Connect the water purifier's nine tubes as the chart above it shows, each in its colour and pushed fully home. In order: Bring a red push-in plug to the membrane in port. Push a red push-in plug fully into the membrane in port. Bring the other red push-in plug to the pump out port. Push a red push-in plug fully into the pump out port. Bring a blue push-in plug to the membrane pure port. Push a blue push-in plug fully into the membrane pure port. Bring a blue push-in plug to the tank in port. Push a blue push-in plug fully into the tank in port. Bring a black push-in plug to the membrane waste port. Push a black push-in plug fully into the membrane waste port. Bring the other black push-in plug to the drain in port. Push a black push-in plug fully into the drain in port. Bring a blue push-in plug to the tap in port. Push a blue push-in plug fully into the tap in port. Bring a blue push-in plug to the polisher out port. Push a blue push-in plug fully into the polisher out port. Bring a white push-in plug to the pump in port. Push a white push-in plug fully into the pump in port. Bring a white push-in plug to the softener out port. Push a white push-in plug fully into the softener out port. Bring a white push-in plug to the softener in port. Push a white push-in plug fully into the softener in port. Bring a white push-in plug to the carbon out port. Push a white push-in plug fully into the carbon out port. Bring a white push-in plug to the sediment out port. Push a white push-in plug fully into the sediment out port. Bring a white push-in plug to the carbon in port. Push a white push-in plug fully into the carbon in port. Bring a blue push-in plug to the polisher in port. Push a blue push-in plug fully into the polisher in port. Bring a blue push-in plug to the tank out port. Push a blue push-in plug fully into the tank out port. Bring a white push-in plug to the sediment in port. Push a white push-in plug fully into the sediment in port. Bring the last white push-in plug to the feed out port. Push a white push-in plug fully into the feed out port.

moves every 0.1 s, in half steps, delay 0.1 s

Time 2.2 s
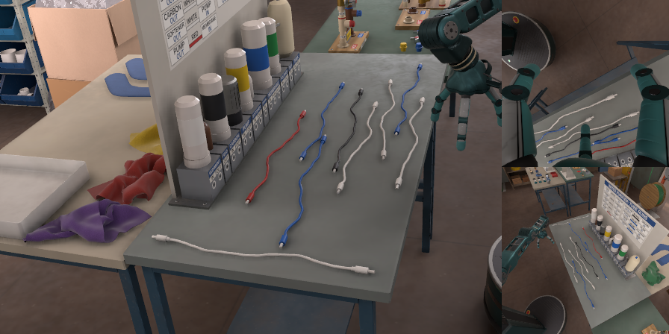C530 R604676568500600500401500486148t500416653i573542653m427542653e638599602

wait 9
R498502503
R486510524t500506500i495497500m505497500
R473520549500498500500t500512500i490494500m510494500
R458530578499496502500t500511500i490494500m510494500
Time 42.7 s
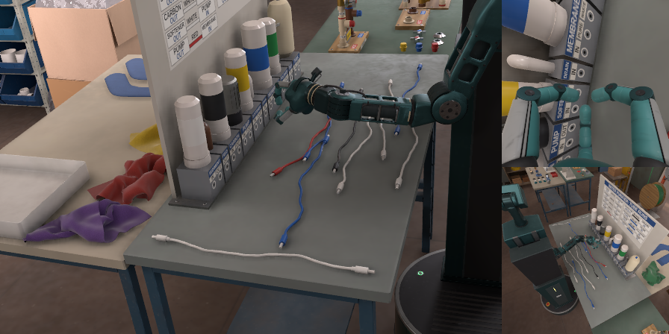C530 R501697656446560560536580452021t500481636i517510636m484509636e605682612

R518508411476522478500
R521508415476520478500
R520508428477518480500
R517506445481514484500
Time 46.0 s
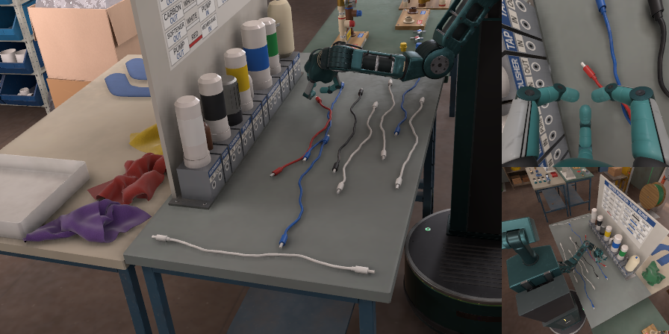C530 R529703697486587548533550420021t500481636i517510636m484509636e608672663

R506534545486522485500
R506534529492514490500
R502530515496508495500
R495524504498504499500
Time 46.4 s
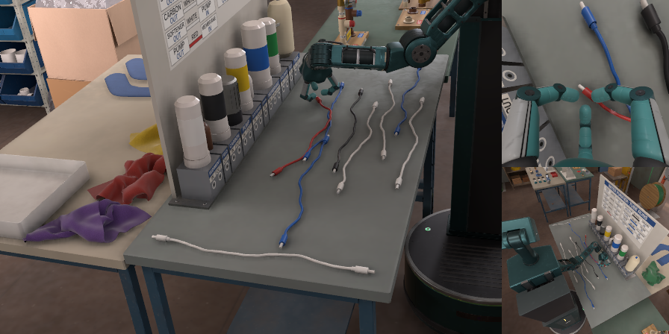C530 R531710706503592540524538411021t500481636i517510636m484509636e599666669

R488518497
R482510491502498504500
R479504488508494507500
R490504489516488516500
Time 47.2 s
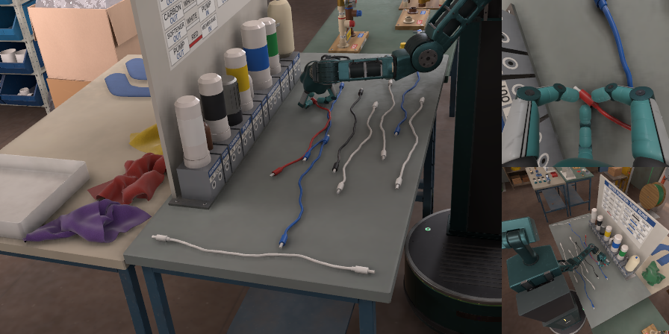C530 R527714705487585551525552419021t500481636i517510636m485509636e604670666

Rm498501501
Ri500500501
R501508503m498501501
R501506503i501500502
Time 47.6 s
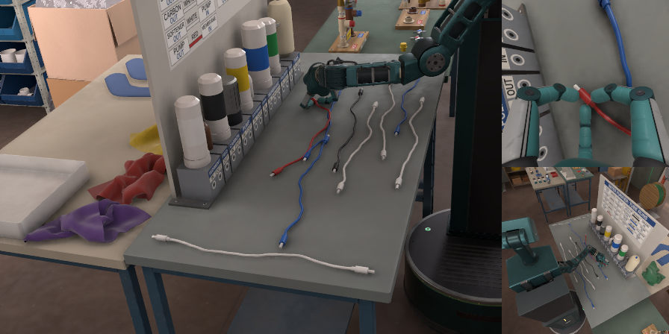C530 R527714704482582554525557422021t500481636i516509635m485509636e607672665

R501502505
R500498507500502500500
R502502508m498501501
R500508507m499500501
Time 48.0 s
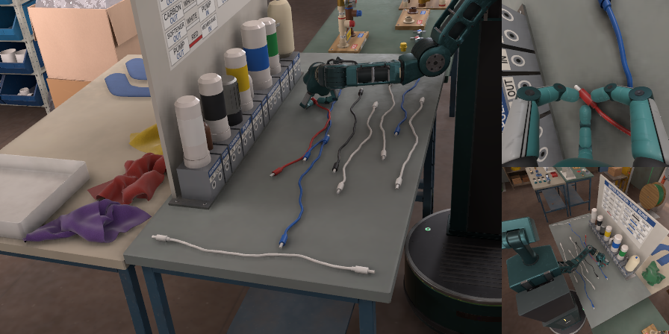C530 R527714705482582554525557422022t500481636i516509637m483510637e607672665

R502510504m501500500
hold
hold
Rt500503500i498499500m503498500
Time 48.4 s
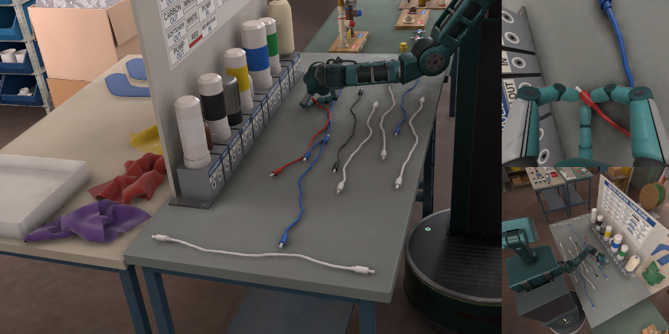C530 R527714706482582554524557422021t500481636i516509637m483510637e607672666

Rt500505500i496498500m504497500
Rm504497500
Rt500504500i496498500m504498500
Rt500501499i498499498m503498498
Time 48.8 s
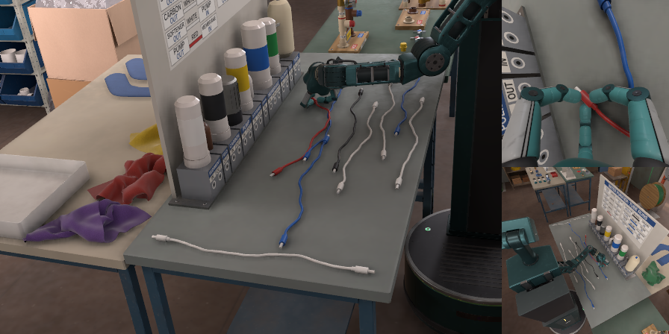C530 R527714706482582554525557422015t500485636i513508636m486508637e607672666

Rt500506495i490494492m511494491
Rt500512490i482490483m518490483
Rt500513490i479488481m521488480
R499504502t500508495i479488480
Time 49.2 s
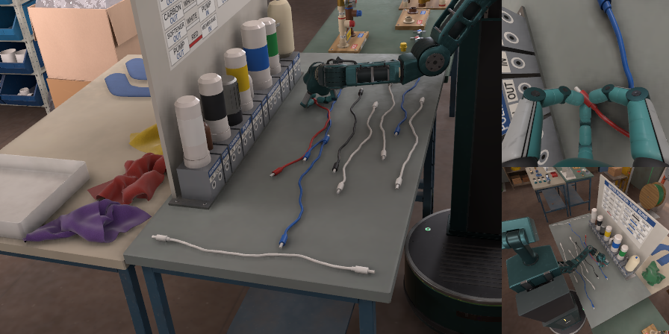C530 R527714706482582554525557422010t500491632i513508636m487507636e607672666

R499490502t500500503i480489482m520489481
R499470502t500498504i482490484m517490484
R502458501t500496505i484491486m516491486
R502458501t500496506i485492488m514492488
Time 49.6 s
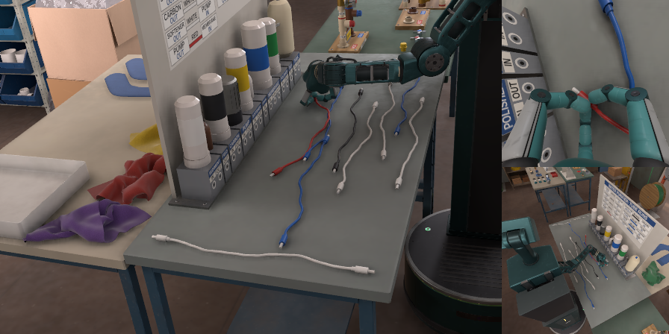C530 R527712706483582554525557422003t500498625i512507636m488507636e607672666

R502474501t500495506i486492489m513492489
R500490500i487492489
Rm513493489
Ri487493489
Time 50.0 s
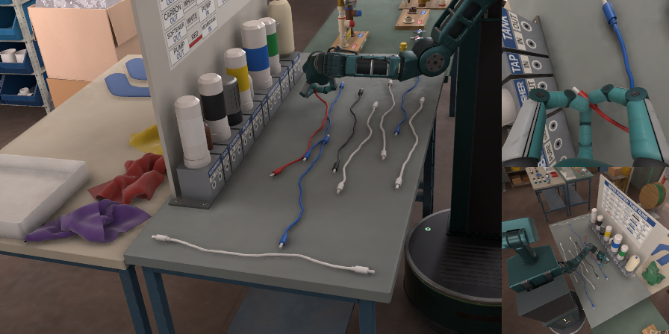C530 R527706706482582554525557422005t500496627i512507636m488507636e608672666

R499498497500498500500t500498504i486492489
R494490490503490502500i486492488m514492488
R488484481505480503500t500499503i485491487m515492487
R481482470507468504500
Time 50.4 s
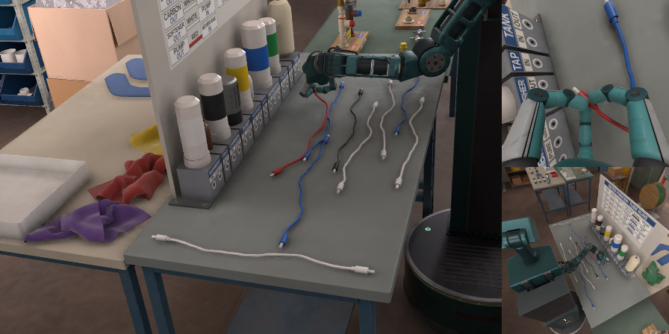C530 R527705705481582555527558423006t500495627i512507636m488507636e608673666

R479482462509460505500
R477488456507456504500m514492488
R477494453507454504500i486492488
R478500452504454505500
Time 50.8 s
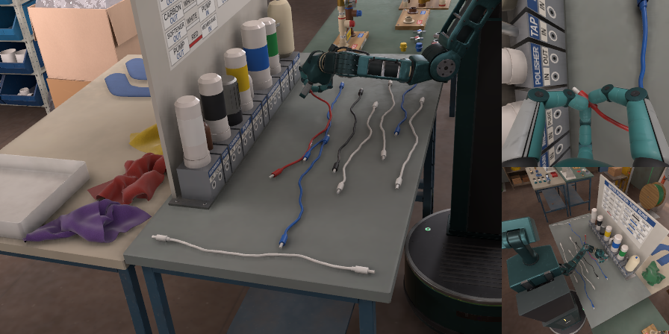C530 R522702697464578551544563436006t500495628i512507636m488507636e615677665

R479502453502452504500t500498503
R478502452501452503500m513492489
R475506452501454503500i487492489
R461516460501458503500
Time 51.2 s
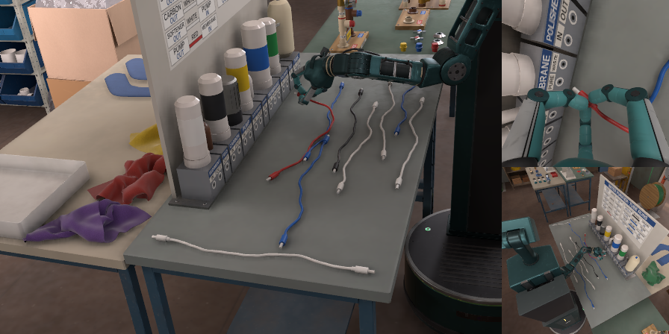C530 R516702687447576538562565456006t500495628i512507636m488507636e622681665

R448524474502464504500
R445524491501476503500
R454522503499488502500
R474512505
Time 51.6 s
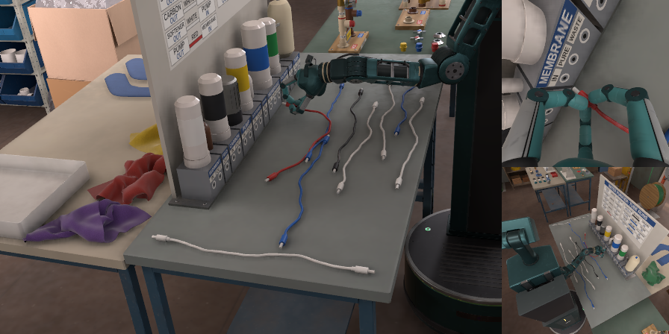C530 R506706680438575524570567474006t500495628i512507636m488507636e620680667

Ri486492488
hold
hold
R488500505501498503500m514492488
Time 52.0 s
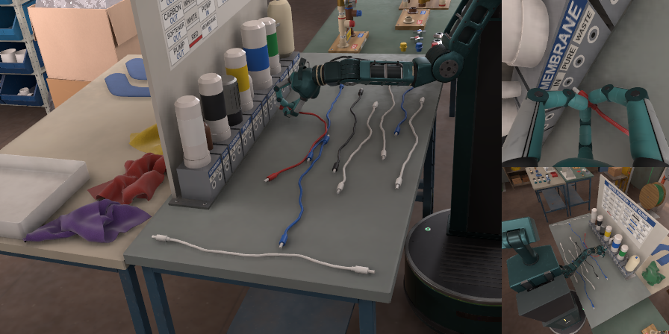C530 R503707681437574522570567475006t500494628i512507636m488507636e618678667

R477502507
R477502507501498503500
R485500505t500500502
R493500503i485492487m514492487
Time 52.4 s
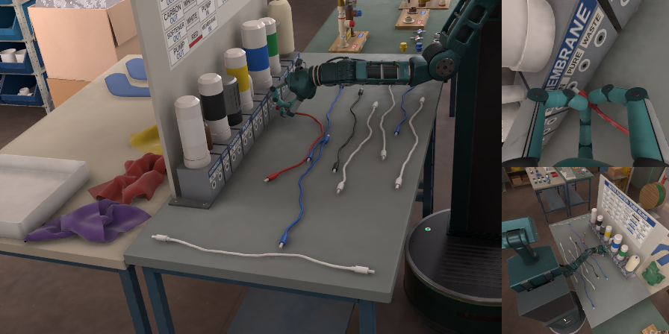C530 R499707682435573522569568476006t500494628i512507636m488507636e615677668

R496498502
R497498501
hold
hold
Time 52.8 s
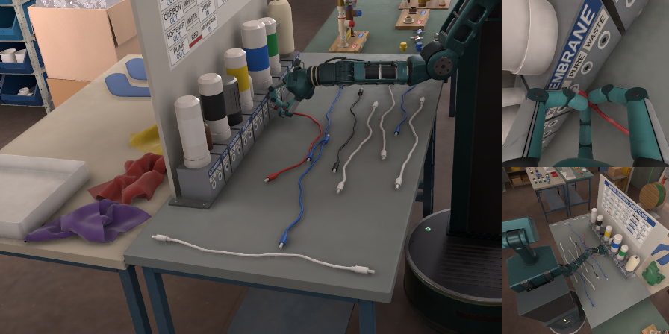C530 R499708682435573522569568476006t500495628i512507636m488507636e614677668

R497494501502500508500
R499490502505500519500
R499486502507500523500
R497486501507500520500m515491487
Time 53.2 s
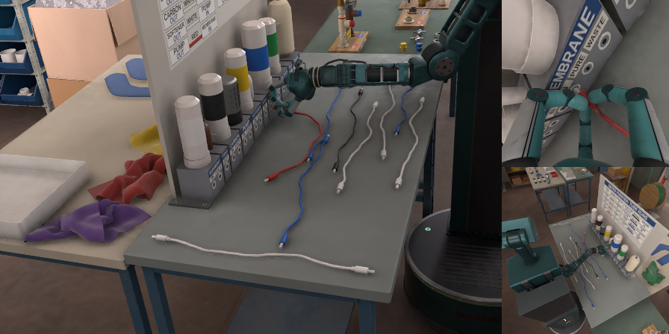C530 R498707683431569523565573477006t500494628i513507636m488507636e616677668

R496488500503500514500
Rt500501500
Rm515491488
Ri486492488m514492488
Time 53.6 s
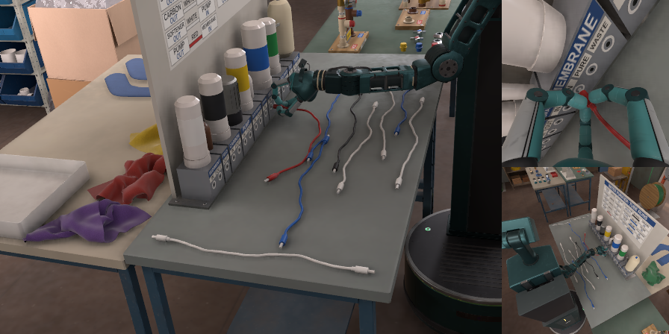C530 R498705683425561525558579479007t500493629i513507636m487507636e617678668

hold
R496494502501500503500t500503499i484491486m516491486
R492494505501498505500t500504498i482490484m517490484
R488494505501498505500
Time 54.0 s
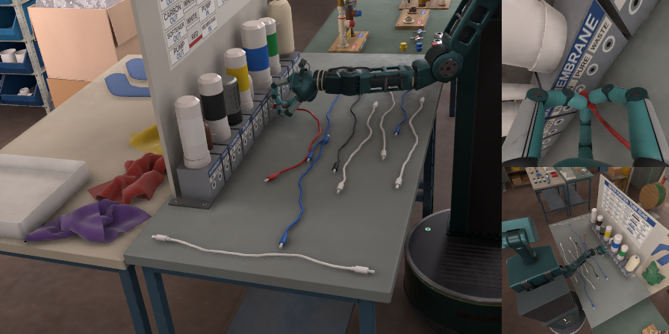C530 R498705683424561525557580480007t500494629i513507636m487507636e617678668

R490494506t500504497m518489484
R493492503501500503500
hold
hold
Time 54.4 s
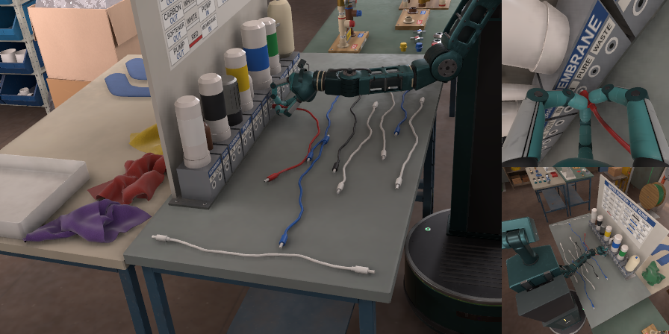C530 R497705683423559524556581481007t500494628i513507636m488507636e617678668

R496494502t500502499i486492489m513492489
R498496503500500500500t500501500i496497498m504497498
Rt500499500i501500500m499500500
R499496502t500498500
R504500500501502505500t500497500i502501500m498501500
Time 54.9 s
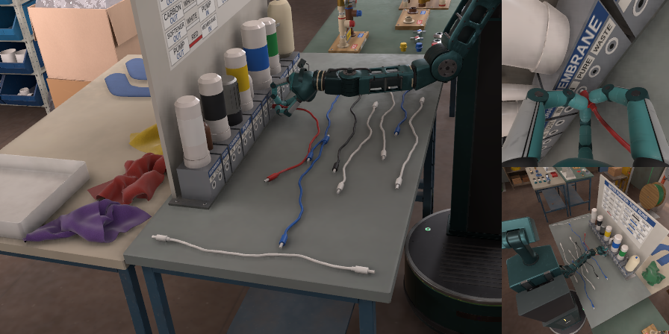C530 R497705683423559524556581481007t500495628i513508637m487507637e617678668

R513502498506504510500t500497500
R518504497506504513500m499501499
R517502494506504513500
R510500494504502509500
